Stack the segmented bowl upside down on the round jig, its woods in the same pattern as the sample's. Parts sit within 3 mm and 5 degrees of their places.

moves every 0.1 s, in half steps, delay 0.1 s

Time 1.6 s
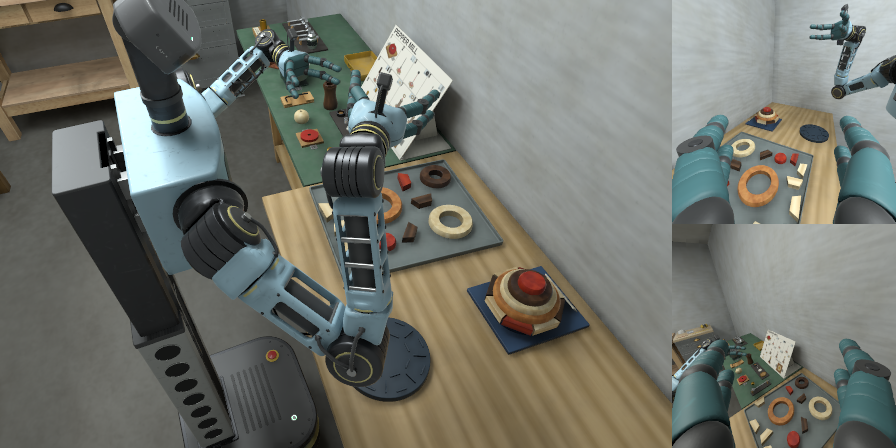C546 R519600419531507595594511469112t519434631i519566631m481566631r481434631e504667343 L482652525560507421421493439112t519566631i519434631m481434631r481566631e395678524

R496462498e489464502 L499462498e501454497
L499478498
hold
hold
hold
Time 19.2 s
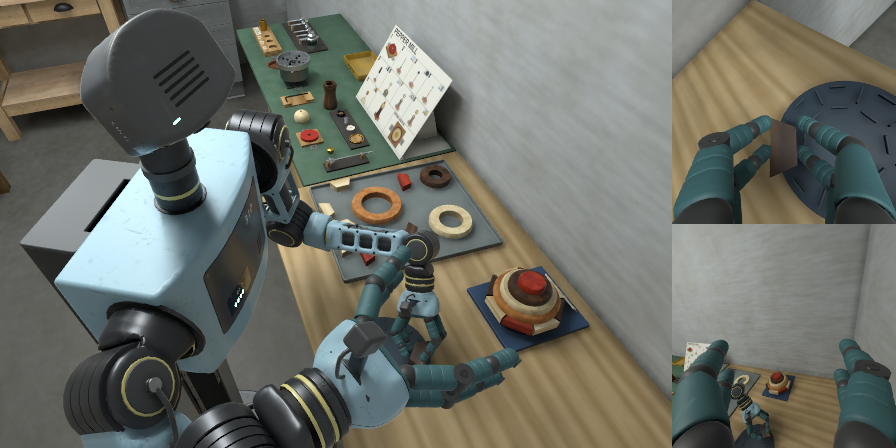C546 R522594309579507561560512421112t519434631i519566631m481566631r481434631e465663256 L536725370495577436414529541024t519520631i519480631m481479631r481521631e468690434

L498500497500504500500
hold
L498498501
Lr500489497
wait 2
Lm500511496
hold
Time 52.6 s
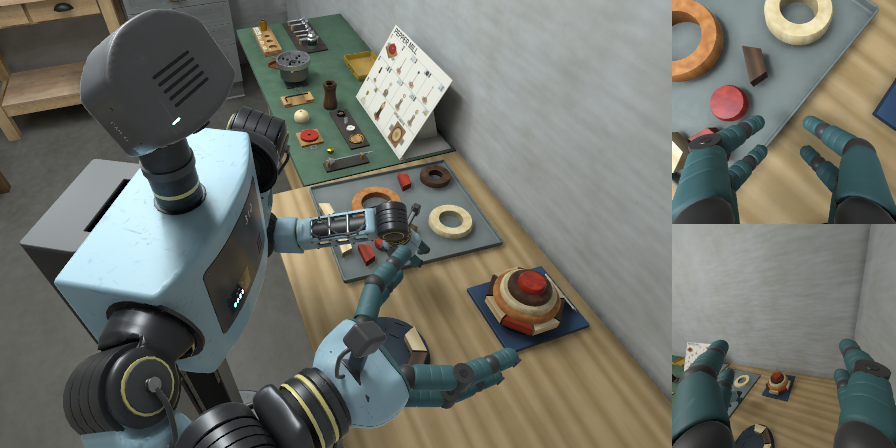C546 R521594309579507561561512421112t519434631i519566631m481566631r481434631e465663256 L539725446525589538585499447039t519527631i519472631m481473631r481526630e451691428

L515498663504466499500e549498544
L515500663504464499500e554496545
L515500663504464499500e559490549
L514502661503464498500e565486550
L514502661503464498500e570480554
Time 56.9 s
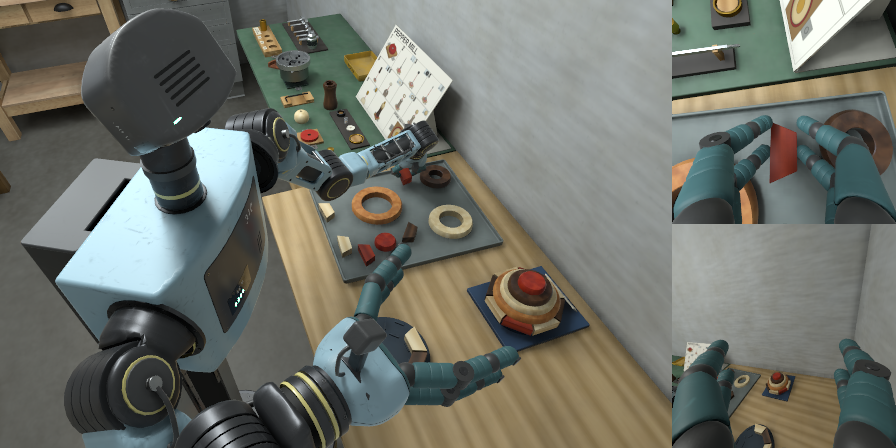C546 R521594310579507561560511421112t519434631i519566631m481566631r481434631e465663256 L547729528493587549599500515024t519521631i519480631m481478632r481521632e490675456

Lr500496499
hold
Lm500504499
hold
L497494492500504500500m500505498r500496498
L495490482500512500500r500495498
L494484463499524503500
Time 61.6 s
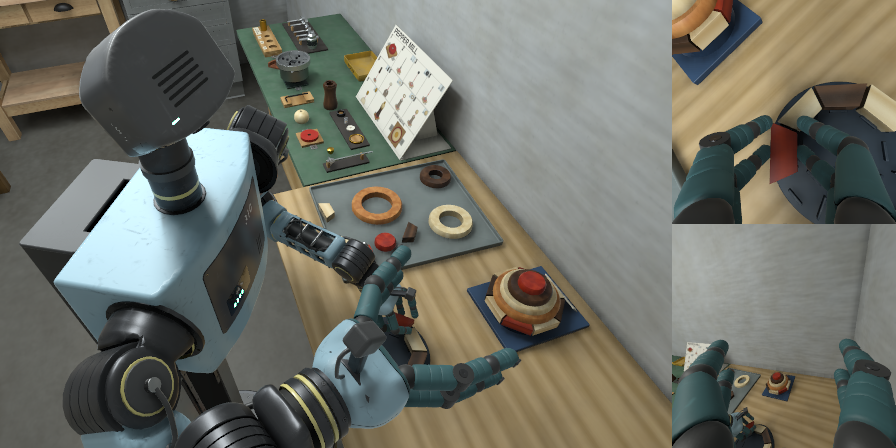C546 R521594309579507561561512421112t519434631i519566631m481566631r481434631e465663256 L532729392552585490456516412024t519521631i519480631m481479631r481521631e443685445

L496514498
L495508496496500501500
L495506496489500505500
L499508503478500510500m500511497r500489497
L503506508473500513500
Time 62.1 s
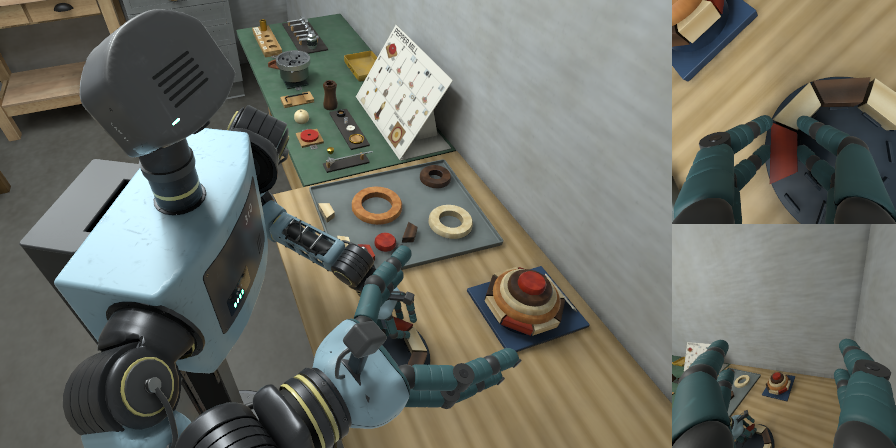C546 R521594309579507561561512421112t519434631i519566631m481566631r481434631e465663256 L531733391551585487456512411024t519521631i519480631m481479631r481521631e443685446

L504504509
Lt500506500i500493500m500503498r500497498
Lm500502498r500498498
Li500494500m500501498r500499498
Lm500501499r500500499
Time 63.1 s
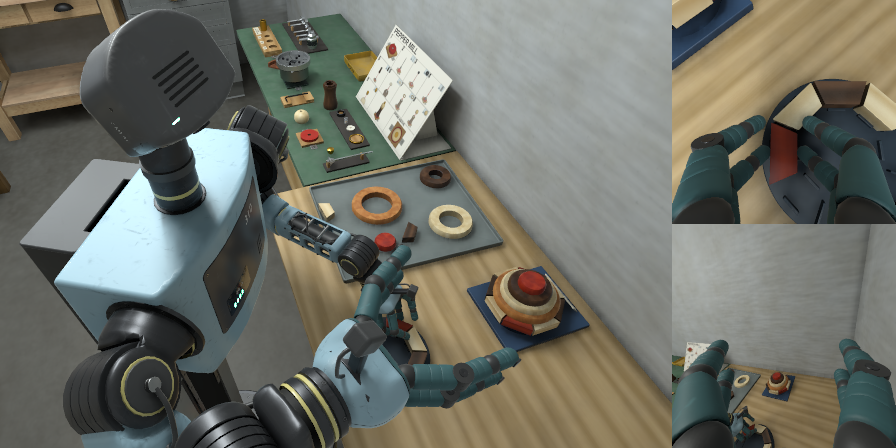C546 R521594309579507561560512421112t519434631i519566631m481566631r481434631e465663256 L532733392546586478456501410037t519527631i519473631m481476630r481524630e444684448

hold
hold
hold
hold
L498500504
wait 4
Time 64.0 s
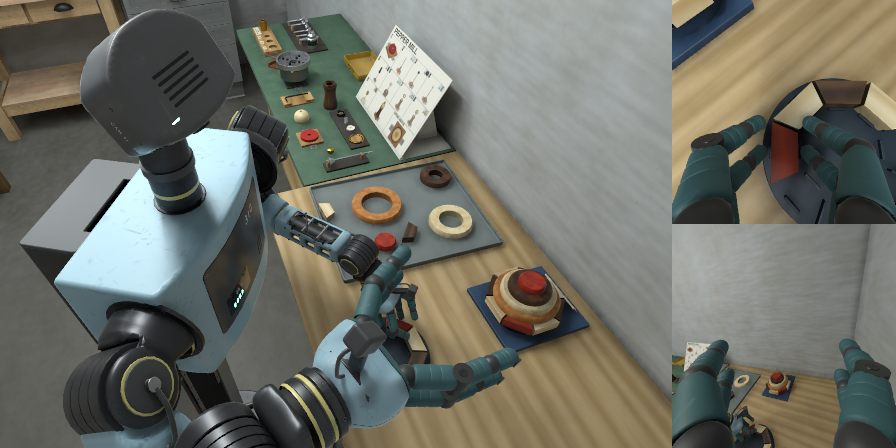C546 R521594309579507561560512421112t519434631i519566631m481566631r481434631e465663256 L532733392546586478456501410037t519527631i519473631m481473631r481527631e444684448

L498490501
L498480501
L498466501
L498460504500498500500
L493466514500486500500
L488478529502472499500e473496492
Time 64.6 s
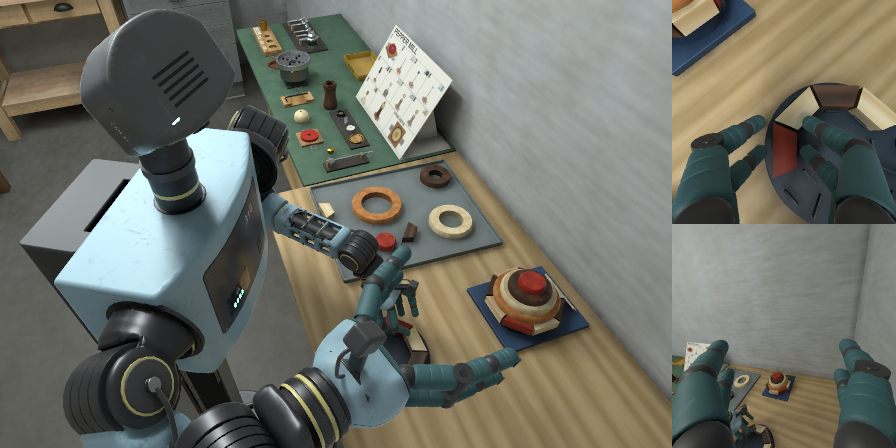C546 R521594309579507561560512421112t519434631i519566631m481566631r481434631e465663256 L532728393547586478456501410037t519527631i519473631m481473631r481527631e443684448

L481488551503456501500
L475490567504444499500
L468492582504436499500
L465494591506432498500
L463496599507432500500e435480464
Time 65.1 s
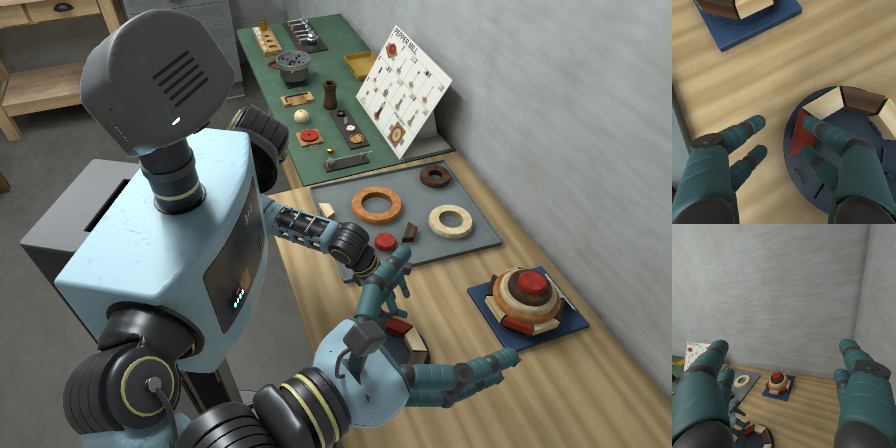C546 R521594309579507561561512421112t519434631i519566631m481566631r481434631e465663256 L528726403551586493484502401037t519527631i519473631m481473631r481527631e434682445

L461498603507432500500e442480464
L457498608506432501500e447480463
L455500612506430501500e454482461
L454500615507430503500e463484460
L453500618507430503500e472490458
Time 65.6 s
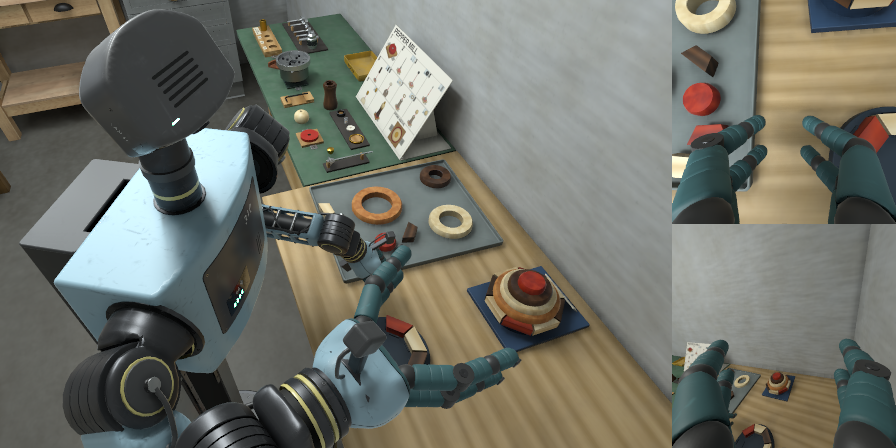C546 R521594309579507561561512421112t519434631i519566631m481566631r481434631e465663256 L521725424547586520531505405037t519527631i519473631m481473631r481527631e422678438

L453500618507432503500e481494460
L452500619505432504500e490502463
L450500620505432504500e501506466
L450502620505430504500e511514469
L451502617503430505500e523520473
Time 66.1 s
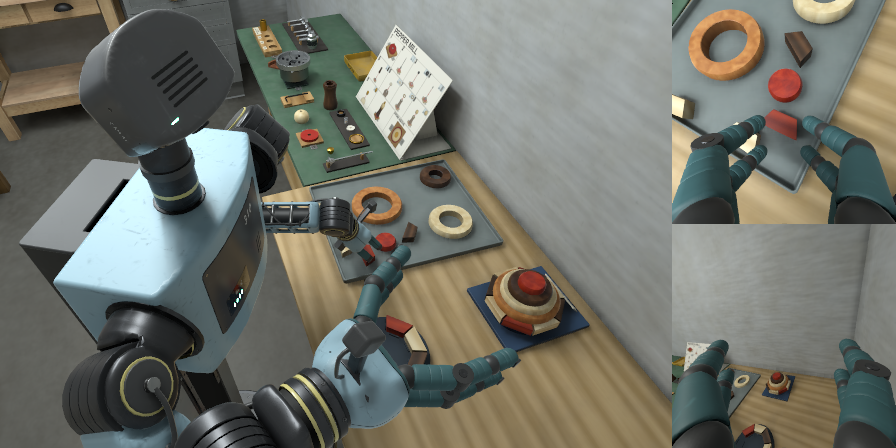C546 R521594309579507561561512421112t519434631i519566631m481566631r481434631e465663256 L511725449530586541571509431037t519527631i519473631m481473631r481527631e418677430

L451504614503430505500e533526481
L452504612502432506500e543530488
L452504609502432506500e550532496
L455504605502432506500e557532503
L457504601502430506500e570536497
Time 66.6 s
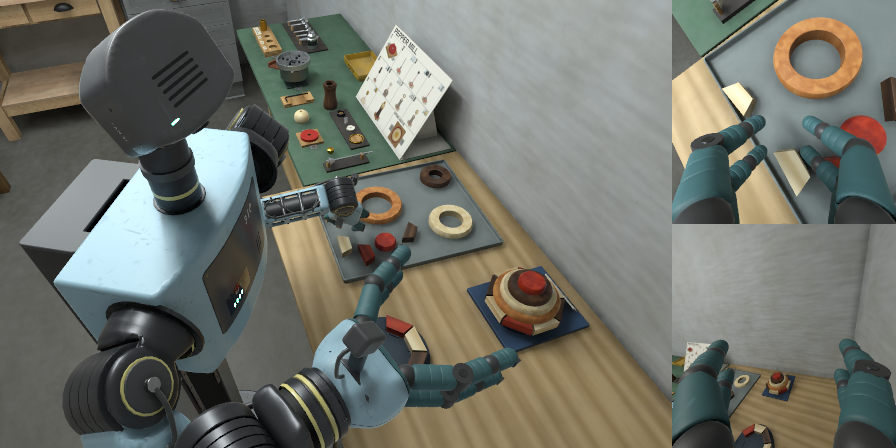C546 R521594309579507561561512421112t519434631i519566631m481566631r481434631e465663256 L501726472504586551595512472037t519527631i519473631m481473631r481527631e424682426

L459504597502430506500e587540486
L461506589501432504500e601540478
L465506574501438504500e600534481
L471508558499446506500e593526488
L480506542501460504500e575516493
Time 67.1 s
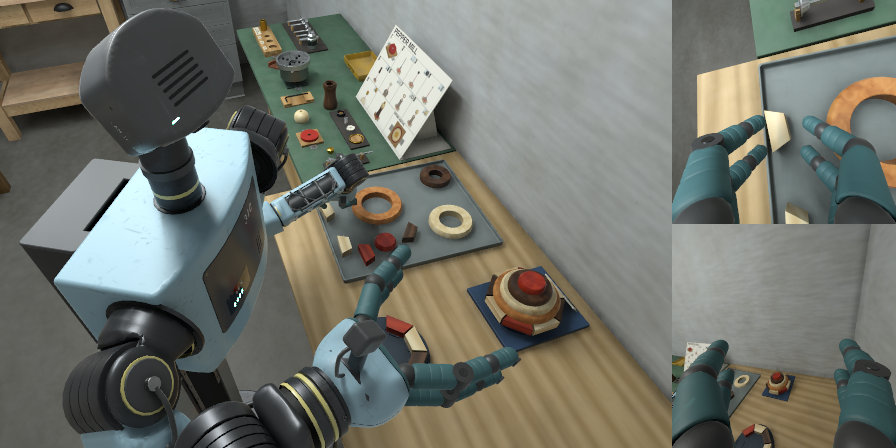C546 R522594309579507561560512421112t519434631i519566631m481566631r481434631e465663256 L491727493475585546596516523037t519527631i519473631m481473631r481527631e445690424

L486504529499472503500e555510497
L491502516
L494500506500492500500
hold
hold
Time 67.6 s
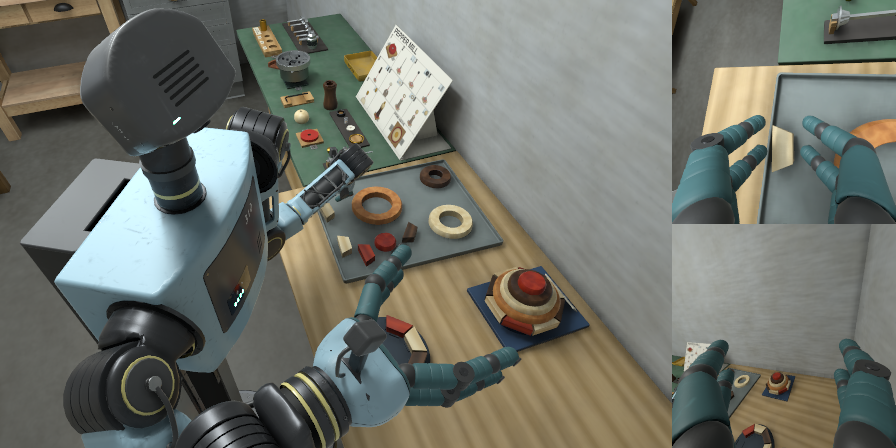C546 R521594309579507561560511421112t519434631i519566631m481566631r481434631e465663256 L489727497467585540591518538037t519527631i519473631m481473631r481527631e452691424

hold
L493518500e506502484
L488534496e512502471
L488544496
L492542496
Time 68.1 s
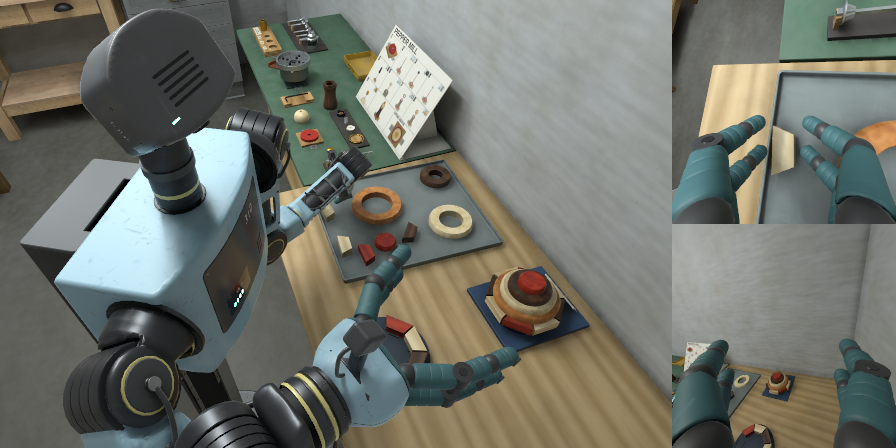C546 R521594309579507561560511421112t519434631i519566631m481566631r481434631e465663256 L487731497466585540591518538037t519527631i519473631m481473631r481527631e453692422

L496534498
L497524499t500496500i500505500m500505500r500495500
L497514499
Lt500496500i500505500m500505500
L497504499i500505499m500505499r500496499
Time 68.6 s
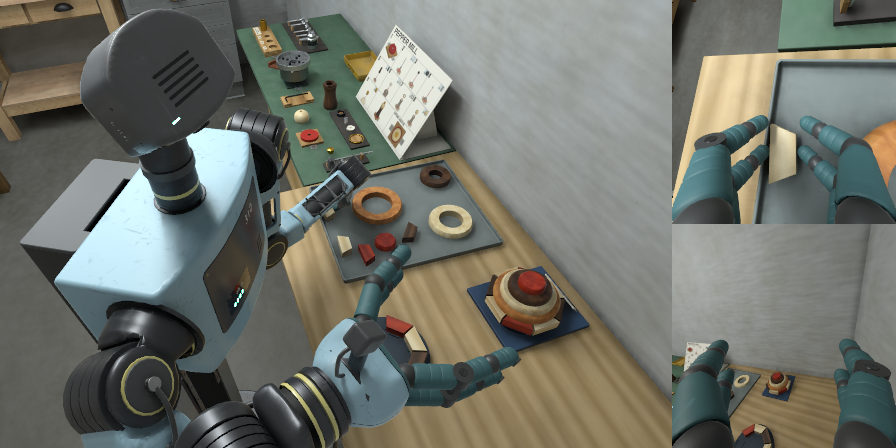C546 R521594309579507561560511421112t519434631i519566631m481566631r481434631e465663256 L487736497466585540591518538030t519523631i519477631m481476631r481523631e453692419

Lt500487496i500521493m500522493r500480493
Lt500477490i500534482m500536482r500465482
L498502501t500477489i500533480m500540478r500463479
L498496501t500510504i500484506m500502500r500502501
L498488501m500503501r500503502
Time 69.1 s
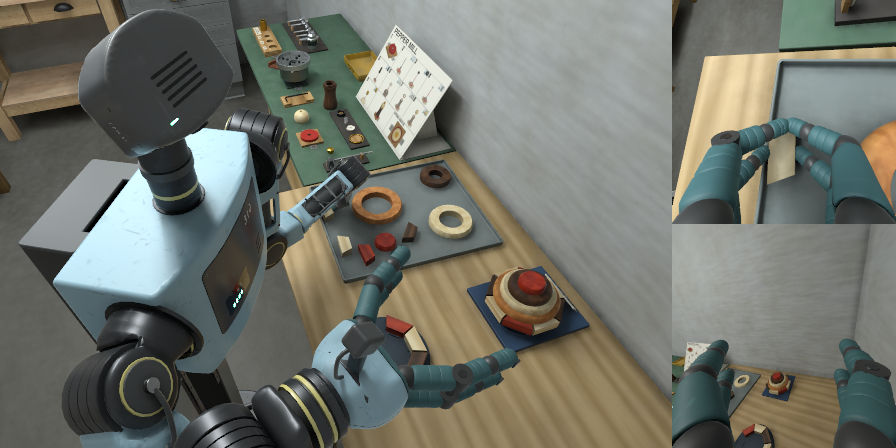C546 R521594309579507561561512421112t519434631i519566631m481566631r481434631e465663256 L487736497466585540591518538000t519510627i519497624m481478631r481519630e453692419

L498474501500498500500i500483507
L498462501
L498462501
L498470501m500503499
L498482501m500503499r500497499
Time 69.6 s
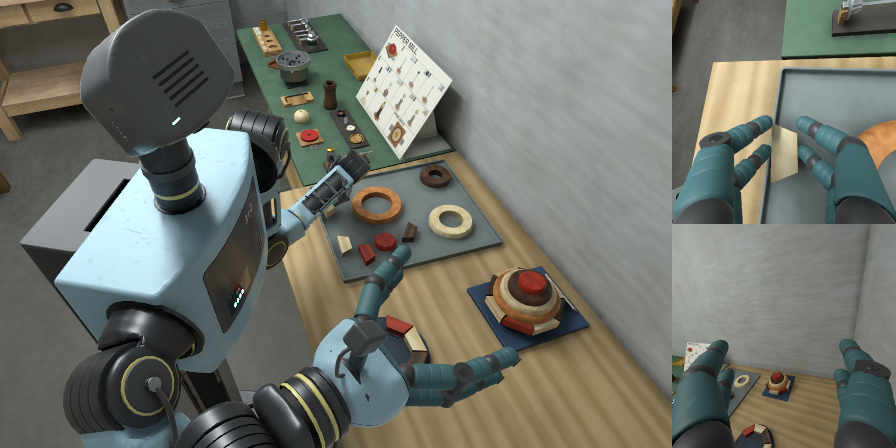C546 R521594309579507561560512421112t519434631i519566631m481566631r481434631e465663256 L487731497466585540590518539023t519520631i519480631m481479632r481523632e453692419

hold
Lm500503499r500496499
hold
Lr500495499
Lm500504498
L506494498500504500500r500494498
L518482495500512500500
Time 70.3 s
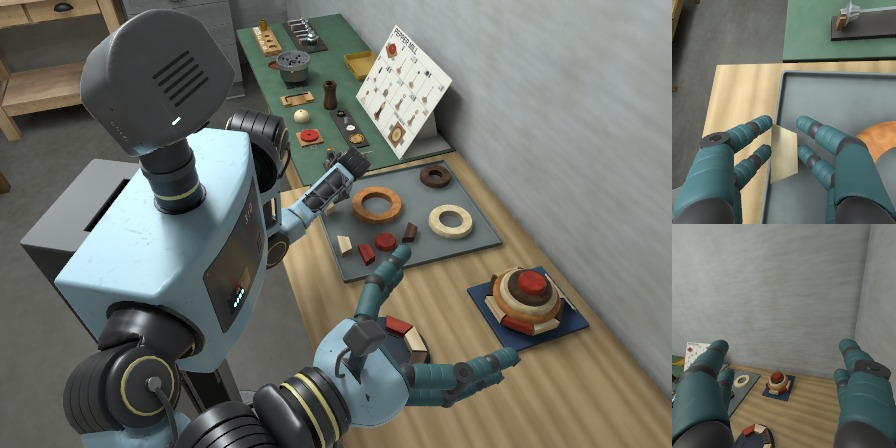C546 R521594309579507561560512421112t519434631i519566631m481566631r481434631e465663256 L487729497466585540590518539023t519520631i519480631m481479631r481522632e454692419

L538466492498524501500r500494498
L562448488499534503500r500494498e507500517
L588436480499546503500e515500526
L611428472499556503500m500505499r500494498e526500531
L625430464498562504500e538500532
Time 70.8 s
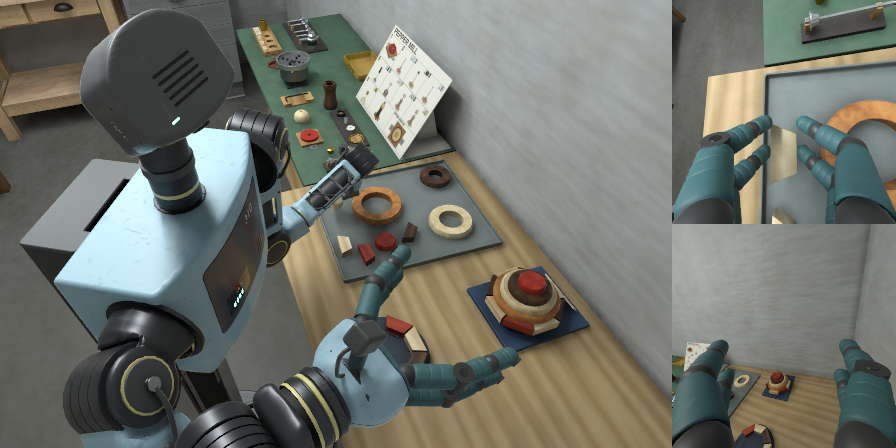C546 R521594309579507561560511421112t519434631i519566631m481566631r481434631e465663256 L496722495472585545595519523023t519520631i519480631m481478631r481521631e455692422

L635434458499566506500m500506499e548500533
L639446448501566504500e553498529
L642458439501566504500r500494499e554496524
L639472427501566504500e552494516
L634484416501568504500m500507498e546494508
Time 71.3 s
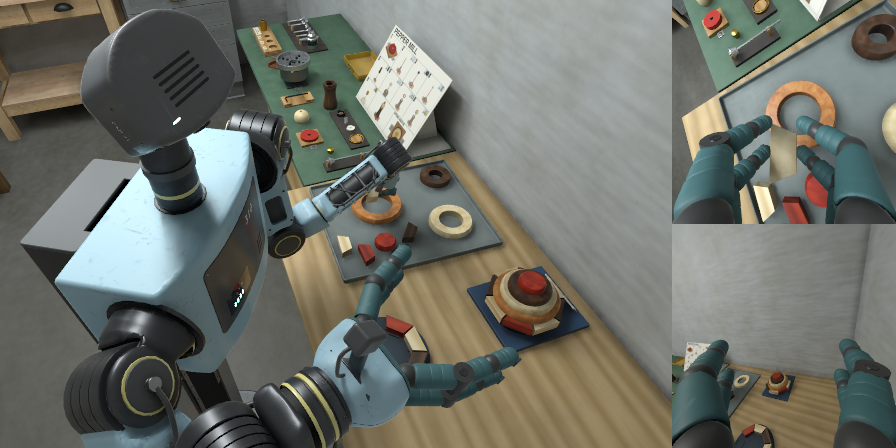C546 R522594309579507561560512421112t519434631i519566631m481566631r481434631e465663256 L524709486491584553595523479024t519520631i519480631m481478631r481521631e464692428

L622494402502568503500r500493498e537496497
L608498385501568502500e527498489
L585502368501566502500m500507498e509500482
L557506354501564502500e492504477
L524512345501558502500m500508498r500492498e471506471
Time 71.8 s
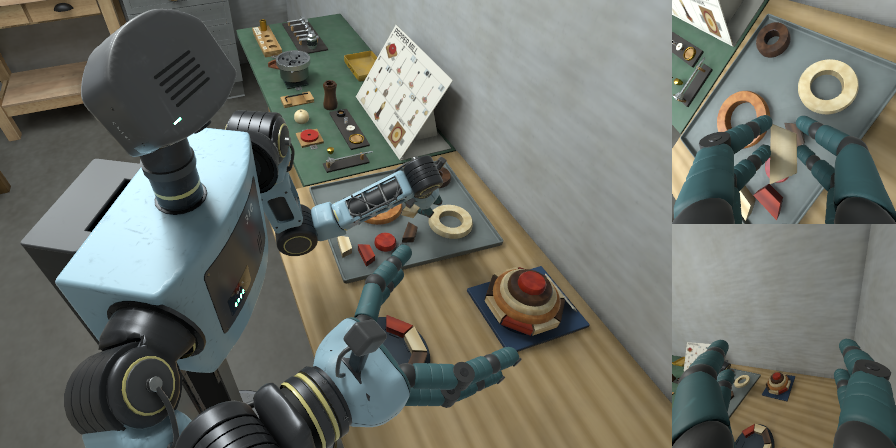C546 R522594309579507561560512421112t519434631i519566631m481566631r481434631e465663256 L549708465514583554574527439024t519520631i519480631m481479631r481521631e471691427

L491518342501552502500e450508468
L464524346501544502500e435506467
L443530350501538502500e422504470
L426534357498530501500e416498475
L413536363498526501500m500508498e412494477
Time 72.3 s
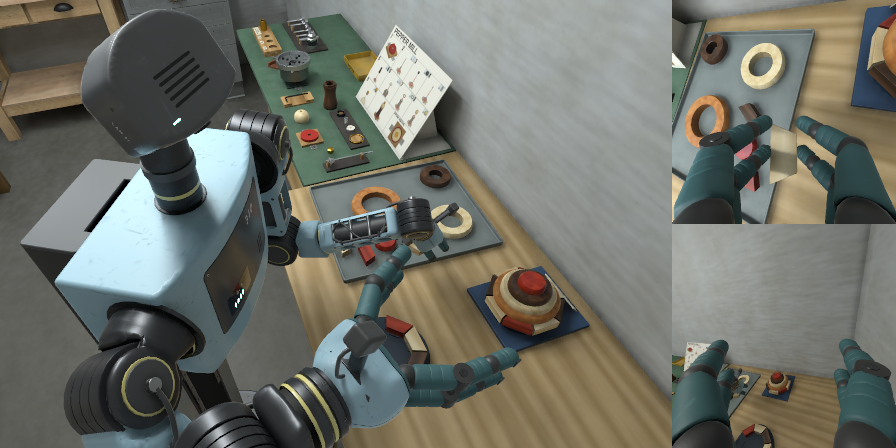C546 R521594309579507561561512421112t519434631i519566631m481566631r481434631e465663256 L548712431532582547545531416024t519520631i519480631m481479631r481521631e458692421

L405540371498520501500r500491497e410490481
L397544379498518501500m500509498e413486486
L398546387498514501500e422482487
L407544404498510501500e434482491
L423536424498506501500
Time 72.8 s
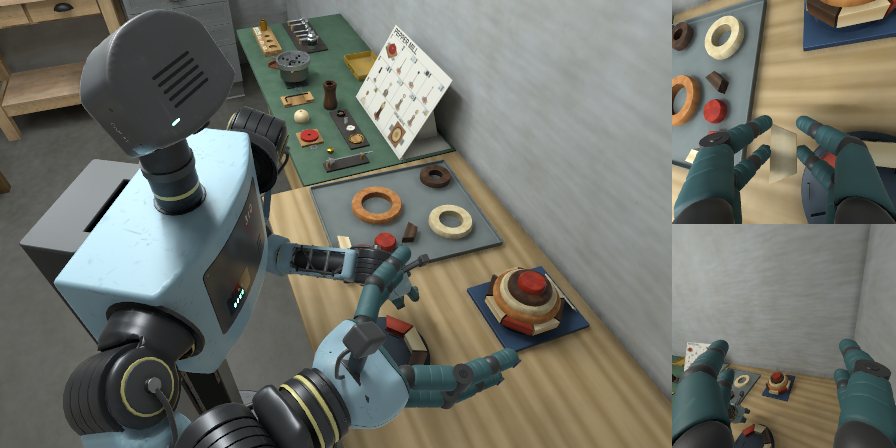C546 R521594309579507561561512421112t519434631i519566631m481566631r481434631e465663256 L531720407537582543534531411024t519520631i519480631m481479631r481521631e444690418

L442530445
L462520465498502501500
Lm500510497r500491497
hold
Lr500490497
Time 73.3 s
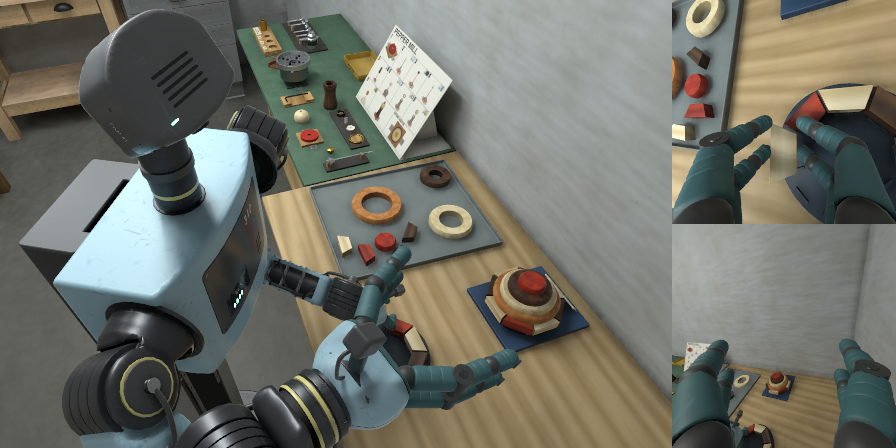C546 R521594309579507561560512421112t519434631i519566631m481566631r481434631e465663256 L520725395538583541531531410024t519520631i519480631m481479631r481521631e436688417

L497500502
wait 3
Lm500511497
hold
hold
Lr500489497
hold
L498506501
L500518500497498499500
L500528500496498498500
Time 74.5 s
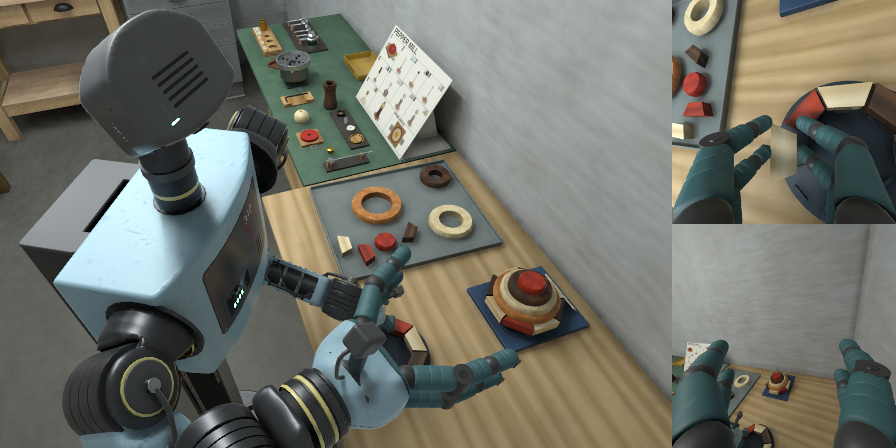C546 R521594309579507561560512421112t519434631i519566631m481566631r481434631e465663256 L519726395538583541531530410024t519520631i519480631m481479631r481521631e436688417

L500530500
L498528501497500499500r500488497
L498520501
L498514501497500499500m500511496
L501506497496500498500
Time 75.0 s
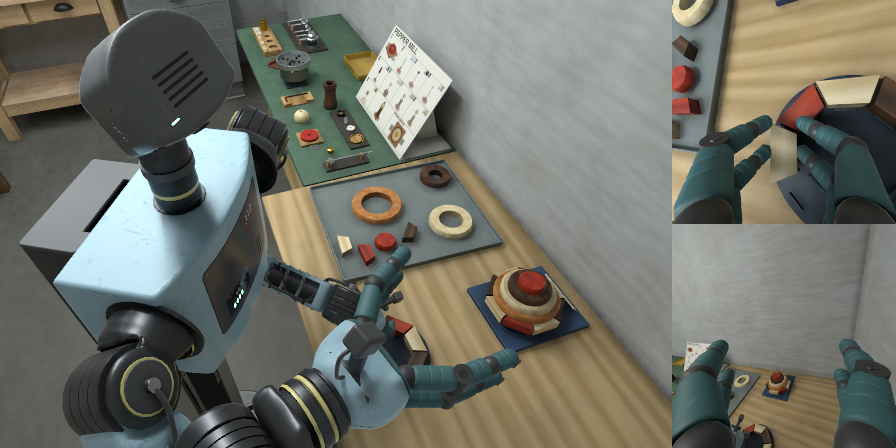C546 R521594309579507561560512421112t519434631i519566631m481566631r481434631e465663256 L519731395538583540531529410024t519520631i519480631m481479631r481521631e436687417

L501504497488500496500m500512496
L499506503476500492500
L497506509472500490500
L495504511478500493500r500487496
Lt500507500i500493500m500504497r500495497
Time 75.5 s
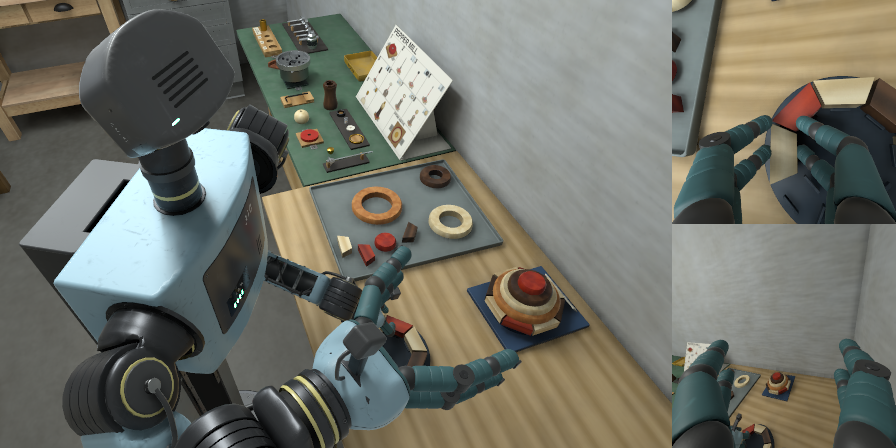C546 R521594309579507561561512421112t519434631i519566631m481566631r481434631e465663256 L519733395542586528533515407024t519520631i519480631m481479631r481521632e432686421

Lm500503498r500496497
Lm500502498r500497497
Lm500501499r500498498
Lm500500499r500499499
Lr500500499
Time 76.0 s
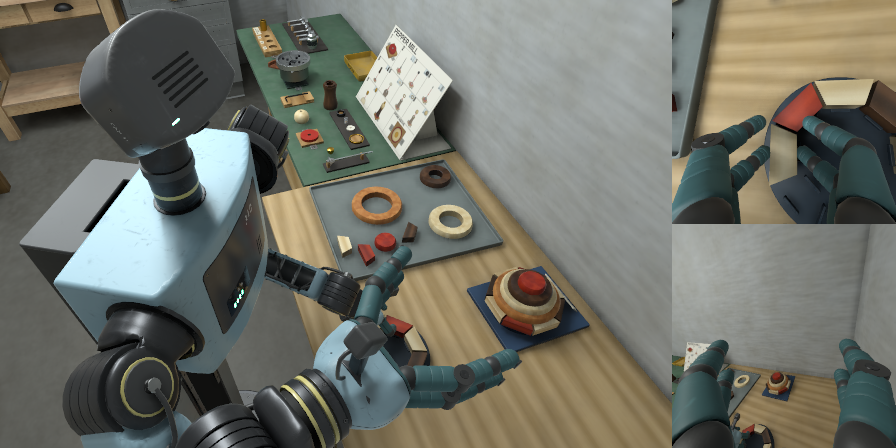C546 R522594309579507561560512421112t519434631i519566631m481566631r481434631e465663256 L519733395543586527533513406037t519527631i519473631m481478630r481522630e431686421

Lm500499500r500501500
Lm500499500
Lm500498501r500502501
Lm500497501r500504501
Lm500497501r500504501
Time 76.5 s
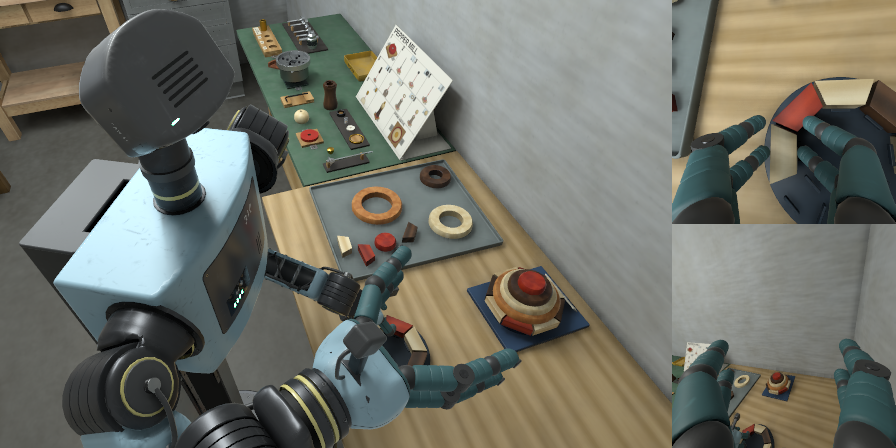C546 R521594309579507561560512421112t519434631i519566631m481566631r481434631e465663256 L519733395542586527533513406037t519527631i519473631m481476630r481524630e431686421

Lr500503501
hold
hold
Lm500499500
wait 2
L499492503
L498482504
L498468501e502500503
L498456501e503502501
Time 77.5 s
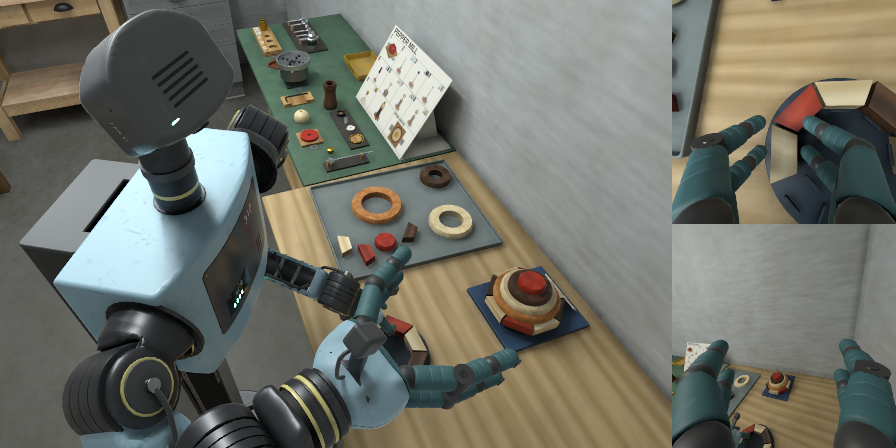C546 R521594309579507561560512421112t519434631i519566631m481566631r481434631e465663256 L519732395542586527533513406037t519527631i519473631m481473631r481527631e431686421

L498444501
L498434501
L498416501
L499402503
L499400503e521508477
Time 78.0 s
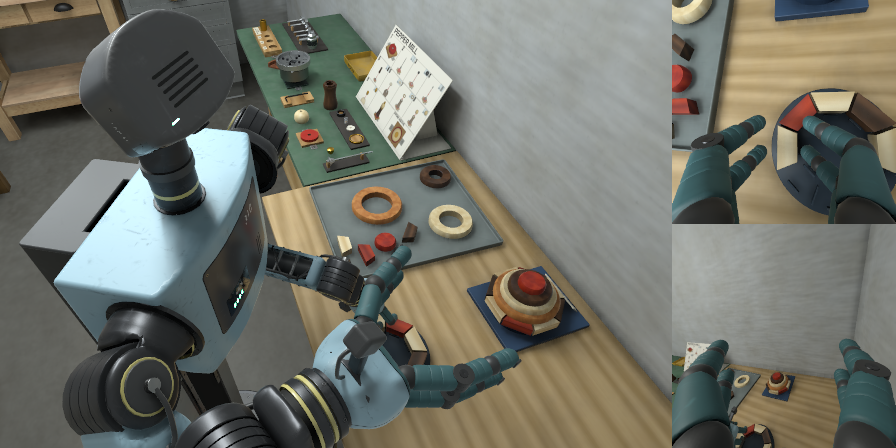C546 R521594309579507561560512421112t519434631i519566631m481566631r481434631e465663256 L519718395543586527532513406037t519527631i519473631m481473631r481527631e432686419

L499414503
L499450503
L498486504
L497506502
hold
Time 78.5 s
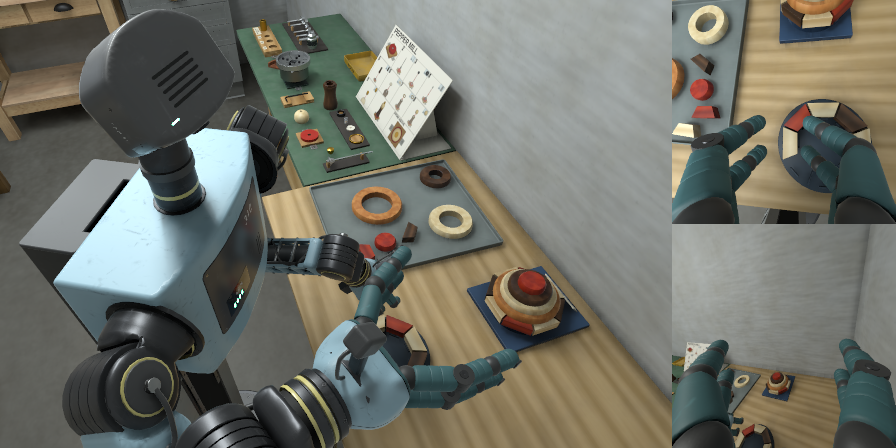C546 R522594309579507561560512421112t519434631i519566631m481566631r481434631e465663256 L519706395543586527532513406037t519527631i519473631m481473631r481527631e435687416

hold
hold
hold
B498501498
B494505492
B487512482
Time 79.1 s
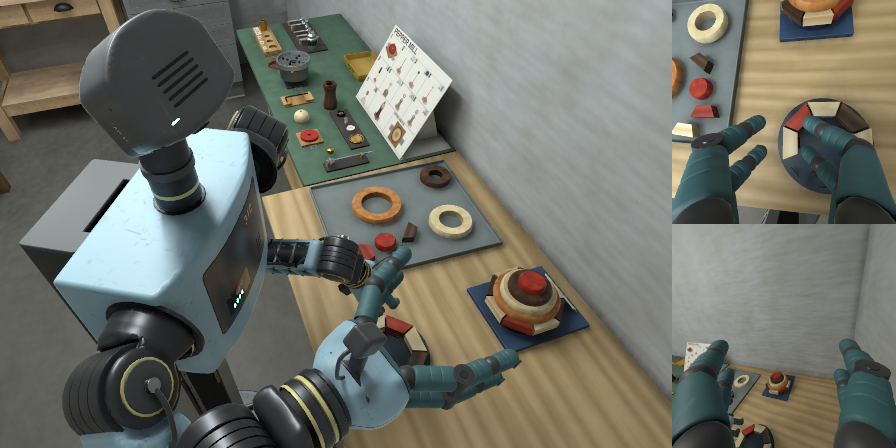C546 R521594309579507561560512421112t519434631i519566631m481566631r481434631e463663257 L519707395542586527532513406037t519527631i519473631m481473631r481527631e434687417

B480518472
B473524464
L496498508 B467530456
B462535448
B458539442
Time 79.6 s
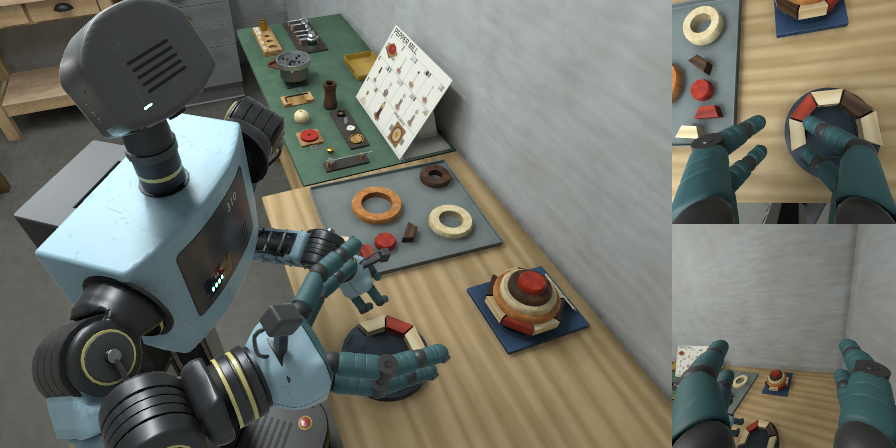C546 R505594312585507552552512415112t519434631i519566631m481566631r481434631e444662266 L513707398545586522522513403037t519527631i519473631m481473631r481527631e430687429

B455543437
B452546432
B450548429
B449550428
B449550428
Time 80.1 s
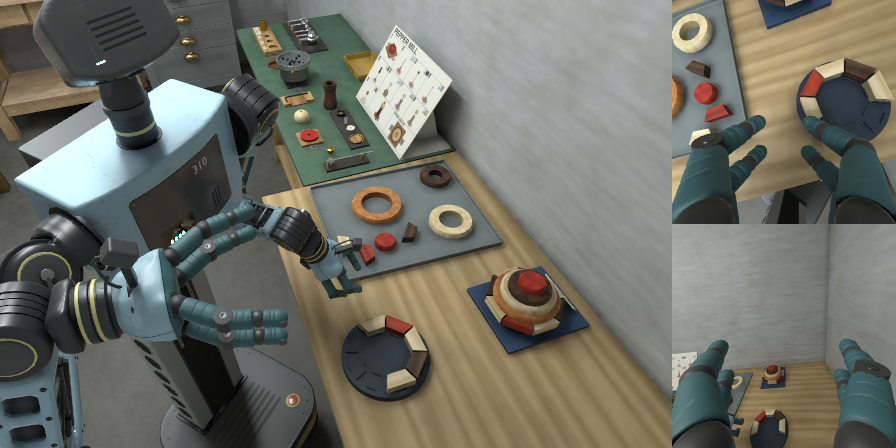C546 R473594324595507531530512405112t519434631i519566631m481566631r481434631e402663294 L500707406549586511499513401037t519527631i519473631m481473631r481527631e428687455

B450549428
B451547431
B454545434
B457541439
B461537445
